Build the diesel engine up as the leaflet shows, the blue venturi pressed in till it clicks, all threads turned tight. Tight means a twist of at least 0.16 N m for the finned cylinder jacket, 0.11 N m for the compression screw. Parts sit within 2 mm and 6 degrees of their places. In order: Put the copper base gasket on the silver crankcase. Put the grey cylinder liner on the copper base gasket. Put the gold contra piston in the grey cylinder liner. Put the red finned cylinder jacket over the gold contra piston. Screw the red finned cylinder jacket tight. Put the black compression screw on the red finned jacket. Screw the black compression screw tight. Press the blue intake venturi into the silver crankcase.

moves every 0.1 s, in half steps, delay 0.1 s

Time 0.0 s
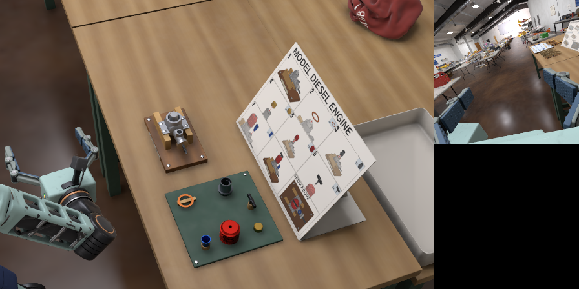C551 R420767471455507589589510544138e398696388

hold
B501502500
B503507500
B506514500
B510520500
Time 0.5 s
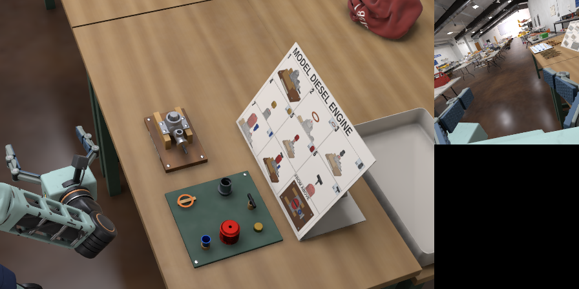C551 R420767474455507589589510544138e399696391

B513526501
B514530501
B515533500
B516534500
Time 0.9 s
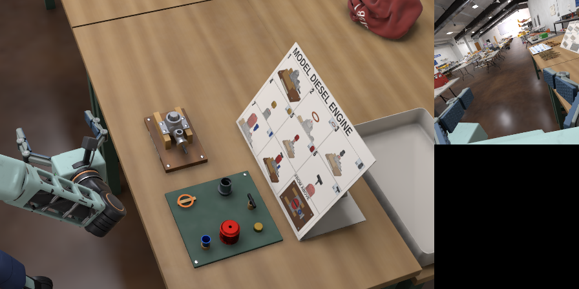C551 R424767487455507589589510545138e403696405

B516534501
B515532501
B513528500
B511523500
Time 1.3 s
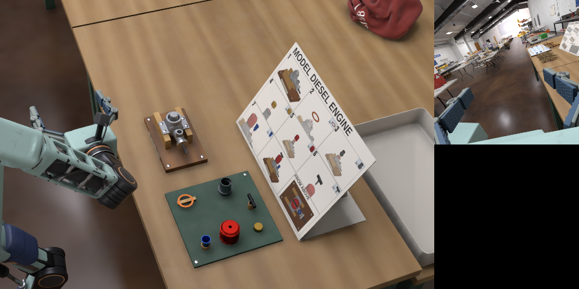C551 R429767503454507589589511545138e408696419

B509518500
B506512500
B502505500
hold
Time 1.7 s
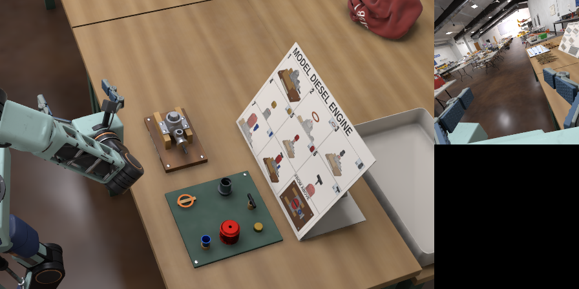C551 R431767509454507589589511545138e410696425

hold
hold
hold
hold
R503506503496502501500
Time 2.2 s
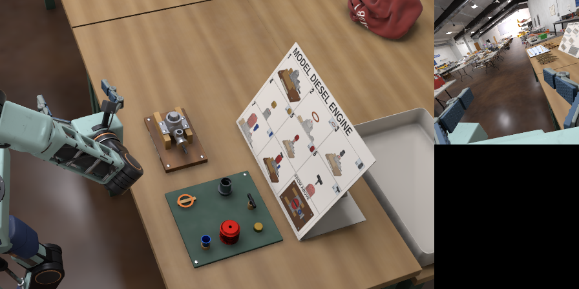C551 R430767508454507589589511545138e409696425

R510516508492506502500
R518526512486510502500e498500499
R527538516478514504500e495500497
R536550518472518505500e496498501
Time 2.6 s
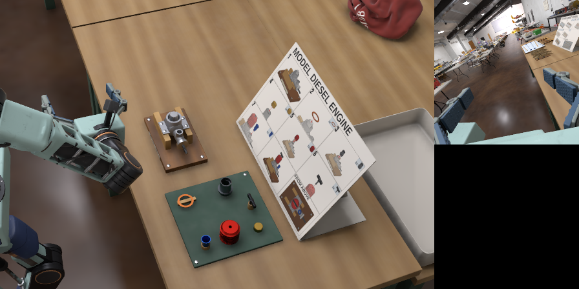C551 R434773510460515590591517537138e409696425

R546558519468524504500e495494505
R556566516464530505500e491492506
R564568508462536506500e489492507
R573572502460540506500e488490509
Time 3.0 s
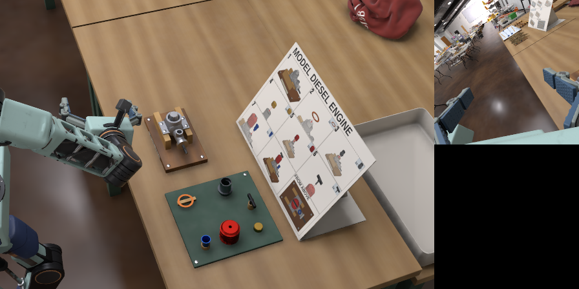C551 R446787514478537590595528512138e409695426

R580570491458546505500e486488510
R586568482460550504500e486488510
R589560469462554504500e486490510
R594554457463558501500e486490510
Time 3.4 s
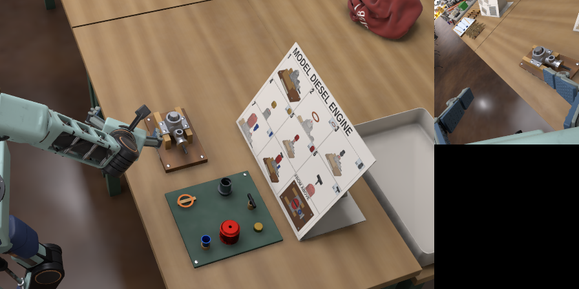C551 R461800511502559581592530476138e408694426

R594542447468560498500e486488510
R588530440472560497500e488490509
R580518434476560494500e487490507
R575508431479558491500e489492507
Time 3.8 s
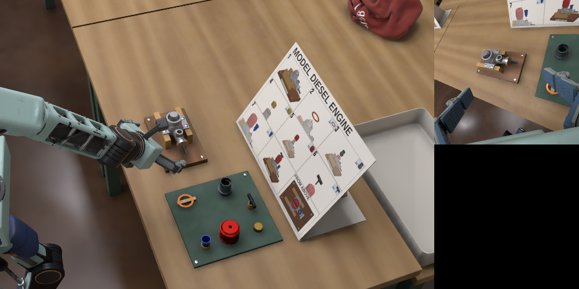C551 R482809498536575555569518430138e406693428

R567500431483556490500e491494506
R557492433485550489500e493496504
R548486438489544488500e493494504
R537486445491538490500e495496503
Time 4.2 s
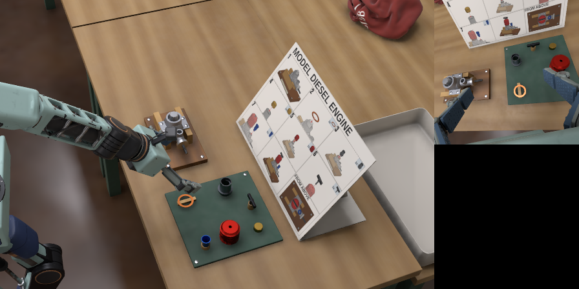C551 R495808484557577529539505408138e404691430

R528484458495530489500e496498501
R520486466496522491500e498498501
R513490478496514493500
R506496490499508496500
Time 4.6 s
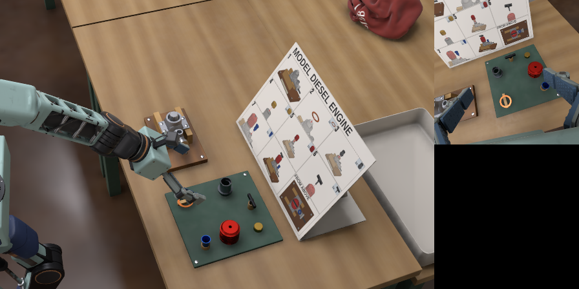C551 R500805476566573516523500403138e404691430

R501498498
hold
hold
R497510503498500501460
R494524508499502502460
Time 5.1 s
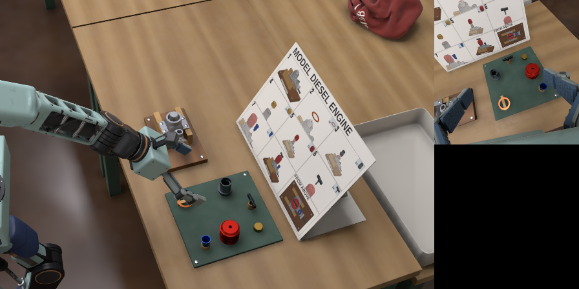C551 R500805476567573515521500402138e404692429

R488548518501502502460
R482568525501504502460
R478578528499504502460
R479578530499504502460
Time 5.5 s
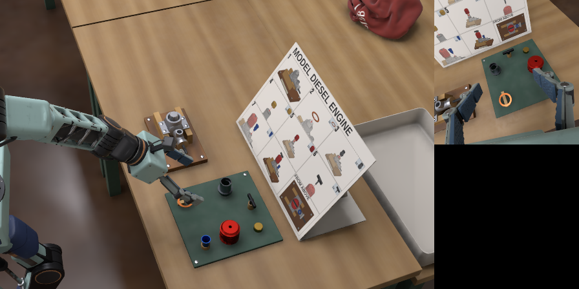C551 R497816480566574513519500402093e418702422

R483566523499504502500
R486552516
R490536511
R495522505500502500500
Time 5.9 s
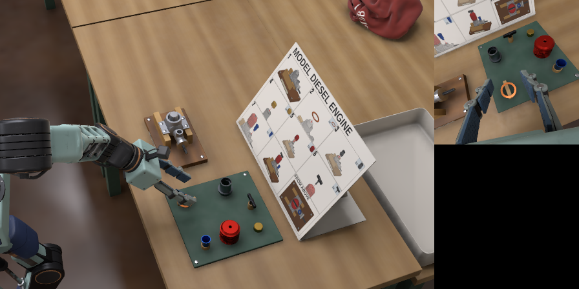C551 R493830485565575511517499401060e430714420

R499510502
hold
hold
hold
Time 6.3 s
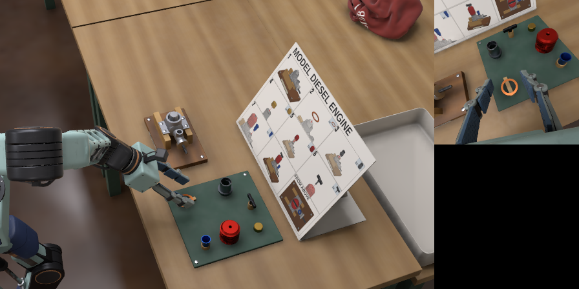C551 R493831485566575510516499401060e432715420

R500510500
R502522501
R502530501501500502500
R500528500
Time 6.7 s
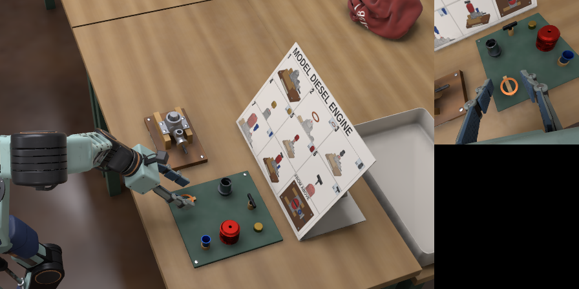C551 R494835485565575510516499401060e434719419

R500520500
R500512500
R500506500
hold
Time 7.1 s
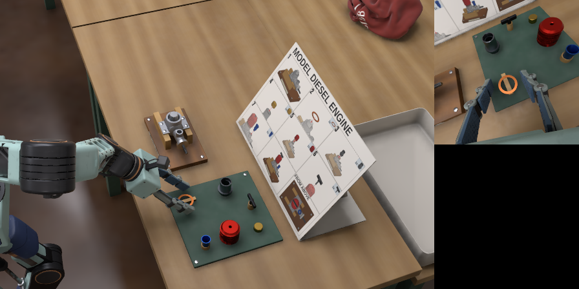C551 R493838485565575510516500401060e437722419

hold
R500500500500500500475
hold
hold
hold
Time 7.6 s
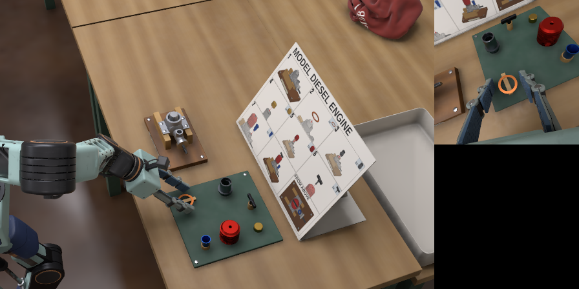C551 R493838485565575510516500401043e437722419

hold
hold
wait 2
R501488502
R500474508500498500500
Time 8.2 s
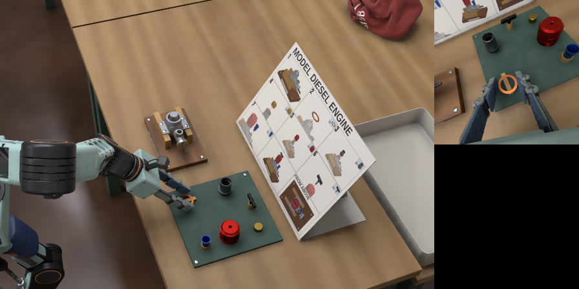C551 R493838485565575510516500401039e437722419

R495458530500494500500
R491446554500490500500
R489444575499486502500
R486446588499484502500
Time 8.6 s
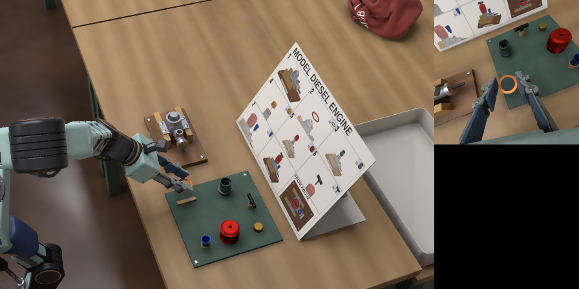C551 R492827496564576514523499403039e432711427

R486448597500484500500e492462556
R484452599502482499500e495470551
R484458599502482501500e497474550
R485462601500482500500e501480551
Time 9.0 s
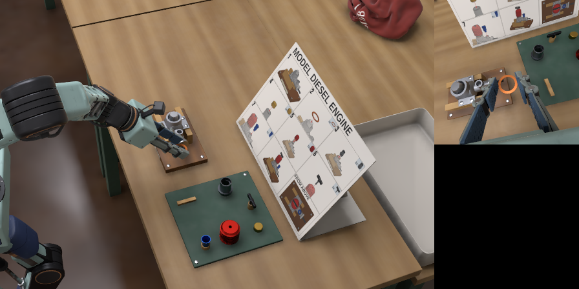C551 R489817517561576522535500406039e431703439

R486470597500482500500
R486478590502482499500
R490492573502486499500
R492504558502490499500
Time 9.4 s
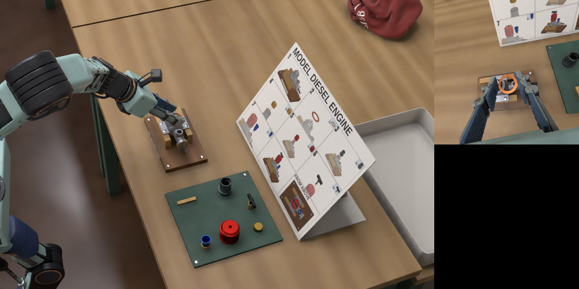C551 R486812536558576529546499411039e433702449

R496512534501494498500
R498514515
R499510504502498499500
hold
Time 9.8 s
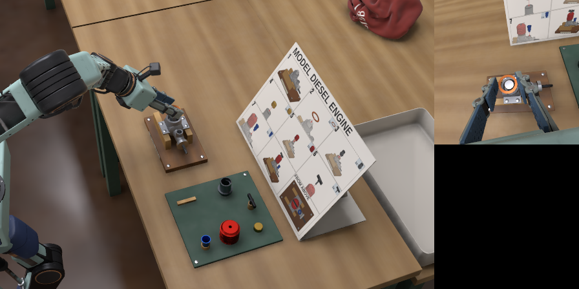C551 R485815541558575532548499412039e437705452

R499500498
hold
hold
hold
R502504499
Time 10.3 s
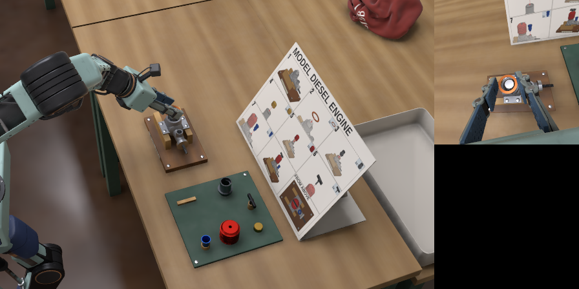C551 R485815540558575532549500413039e437706451

R504508499
R504512499
R504514499
R502514499
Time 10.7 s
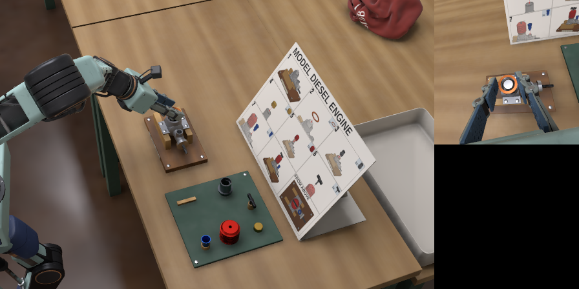C551 R486817540558575532549500413039e439708451

R500512500
R498510501
hold
R499502498
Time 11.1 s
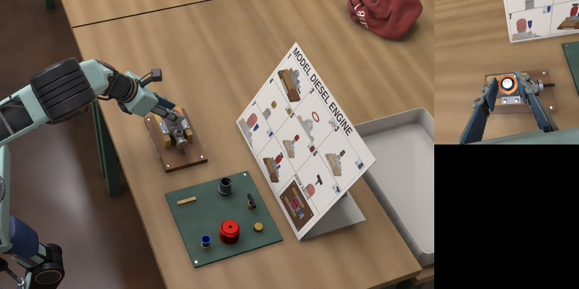C551 R486819540558575532549500413039e441709452

hold
hold
hold
R501502502
R501502502498500501514
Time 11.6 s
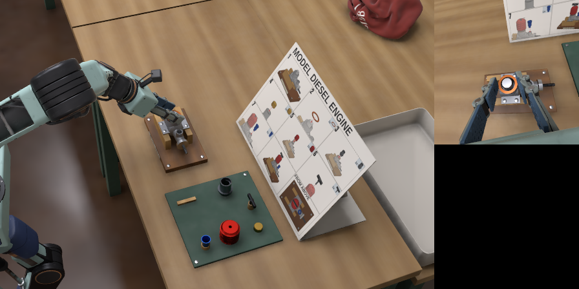C551 R486819540558575532549500413039e441709451

hold
R500500500500500500500
hold
hold
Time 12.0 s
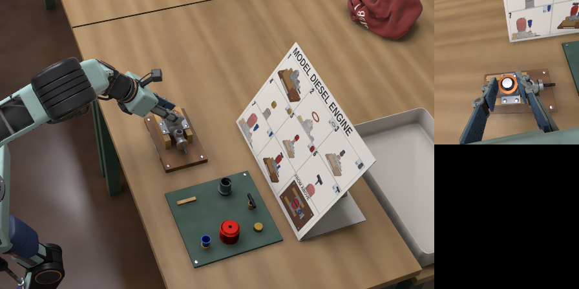C551 R486819540557575532549500413046e441709452

hold
hold
hold
R502488499
R505476495500502500500
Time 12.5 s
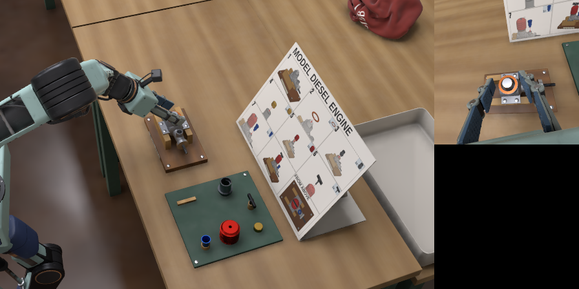C551 R486819540557575532549500413053e440709452

R518466475500506500500e473474482
R533466452499508498500
R550478429501512498500
R557496419501516498500
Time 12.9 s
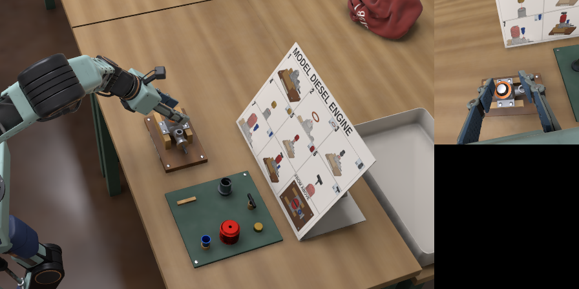C551 R491813533560575529545499411053e434703446

R563510415499518498500
R563518415499518496500
R561524416501516496500e511530454
R561528416501516496500e514536451
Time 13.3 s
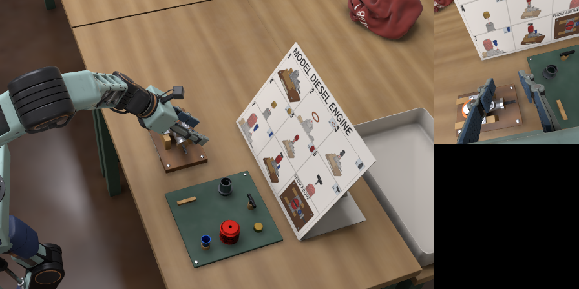C551 R503814517564574522534499406053e433705441

R554530422501516496500
R550530431501514496500
R537530445501510496500
R530528457501508498500
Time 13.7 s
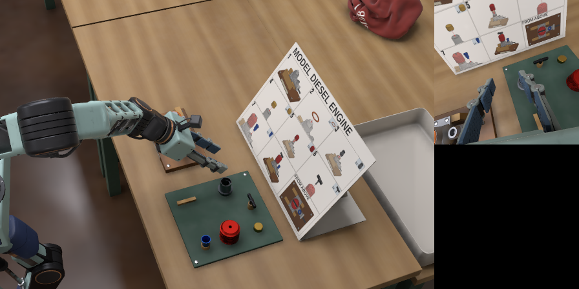C551 R515821501568572516524499403053e436713431

R518522475499506498500
R509516487
R503508495
hold
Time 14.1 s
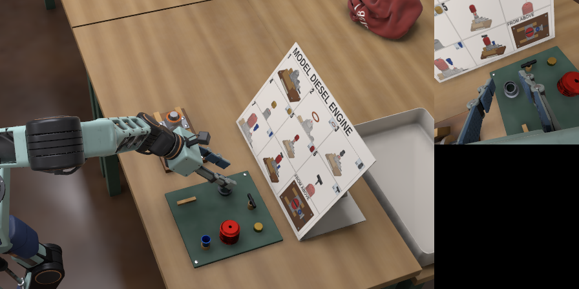C551 R519826494569571513520499402053e439718427

hold
hold
R500514500
R500528500502500499500
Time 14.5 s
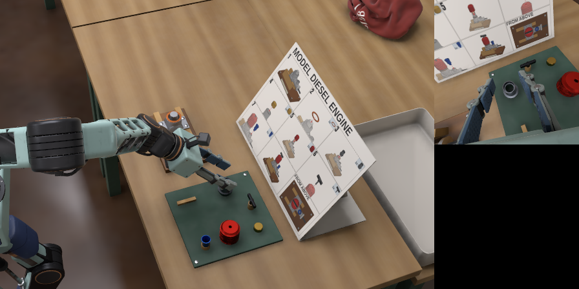C551 R520826494570571513520499402053e439718427

R501536502
R502536499
R501526502
R498516501
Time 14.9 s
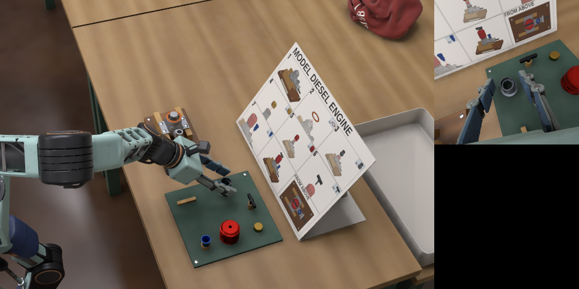C551 R520834494570570514520500402053e443726426

hold
R500502500
hold
R500502500500500500470
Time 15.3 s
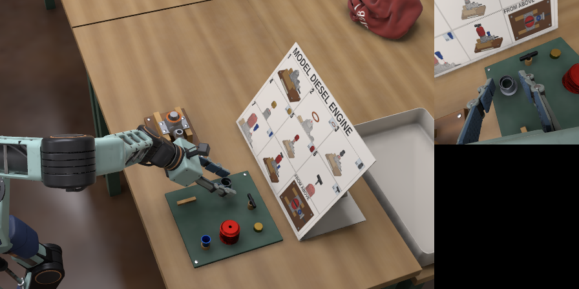C551 R520835494570570514520500402053e444727425

hold
hold
hold
hold
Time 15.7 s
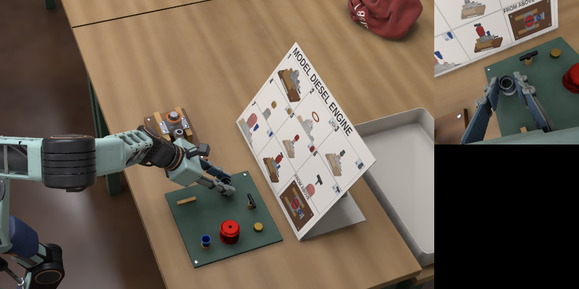C551 R520835494570570514520500402029e444727425

hold
hold
R500500500500500500494
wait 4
R500488500
R497472505
R485452521500496500500
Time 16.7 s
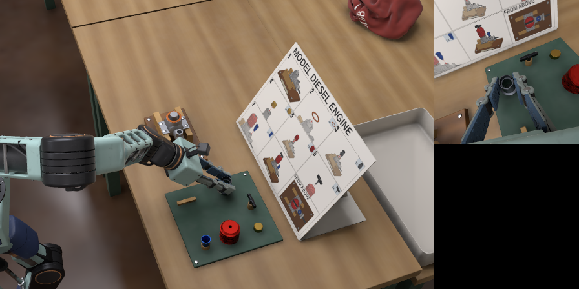C551 R519832494570570514520500402029e443724426

R471438541498492501500
R458436561498488501500
R449444575499486502500
R445452581501486502500e480458536
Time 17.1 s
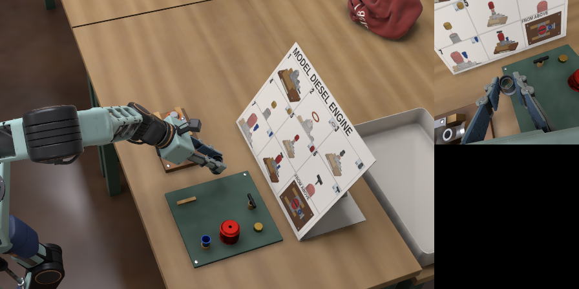C551 R511820506568571519527499404029e437712433

R443458583500484500500
R439464584500482500500
R440468586500482500500
R443474583500484500500
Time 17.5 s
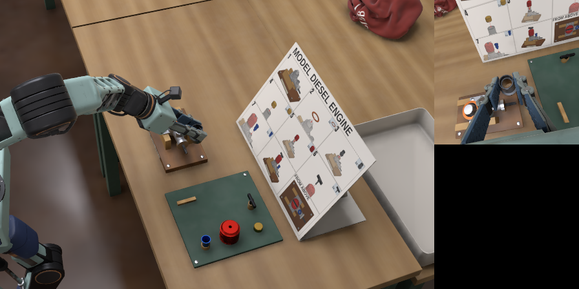C551 R500812522565571525538499407029e434706439

R446480578502486499500
R455490564502488499500
R466496550500490500500e511506520
R478502535500492500500e513510511
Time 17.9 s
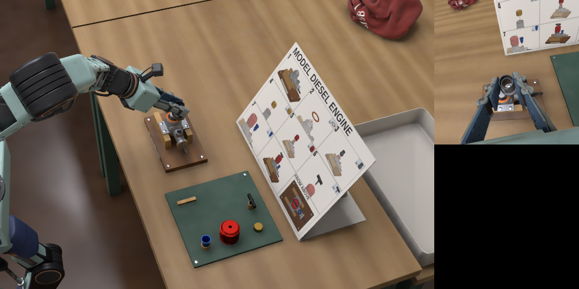C551 R488809538563571532547499412029e434704449

R488508518e512508507
R493506506502498499500
hold
hold
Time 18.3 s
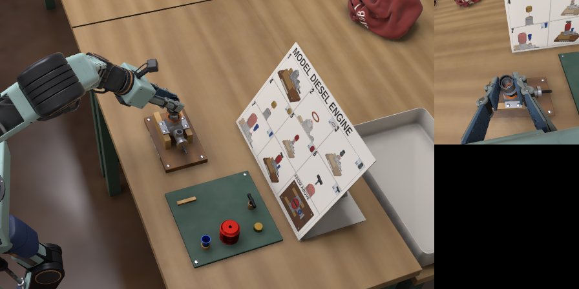C551 R486810541562571534549499413029e436705450

hold
R502502499
R499506498
R499510498
R500512500
